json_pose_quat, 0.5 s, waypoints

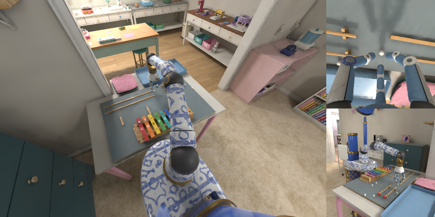R 680 -142 68, -1 1 -100, 35 94 0, 30, tips 0 -23 146, 20 11 147, -20 11 147. Base. Camera 6 117 720, 53 -27 -80, -46 -89 0
{"arm": {"position": [0.680, -0.142, 0.068], "rotation": [0.003, -0.178, -0.984, -0.002], "gripper": 0.030, "thumb": [0.000, -0.023, 0.146], "index": [0.020, 0.011, 0.147], "middle": [-0.020, 0.011, 0.147]}, "base": [0.000, 0.000, 0.000]}

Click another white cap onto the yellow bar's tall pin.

{"arm": {"position": [0.680, -0.140, 0.032], "rotation": [0.000, -0.177, -0.984, -0.001], "gripper": 0.029, "thumb": [0.000, -0.022, 0.147], "middle": [-0.019, 0.011, 0.146]}}
